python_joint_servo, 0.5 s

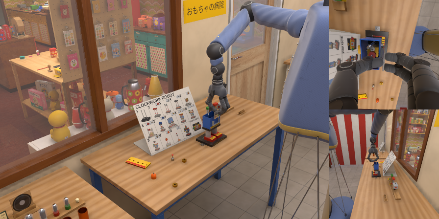R joints 95 46 -116 129 -71 -11 8, 544 -225 192, -1 0 -100, -95 30 1, 0, tips 0 -13 158, 15 10 160, -15 10 160. Torso joints 891. Base. Camera 20 1373 1000, 43 -80 -42, -89 -46 -5
arm.servo_j([1.657, 0.808, -2.021, 2.249, -1.232, -0.185, 0.134])
arm.gripper.move(0.000)
arm.move_thumb(0.000, -0.013, 0.158)
arm.move_index(0.015, 0.010, 0.160)
arm.move_middle(-0.015, 0.010, 0.160)
torso.move(0.891)
base.move(0.000, 0.000, 0.000)

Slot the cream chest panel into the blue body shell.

arm.servo_j([1.647, 0.810, -2.017, 2.202, -1.225, -0.134, 0.086])
arm.move_thumb(0.000, -0.009, 0.156)
arm.move_index(0.015, 0.006, 0.158)
arm.move_middle(-0.015, 0.006, 0.158)
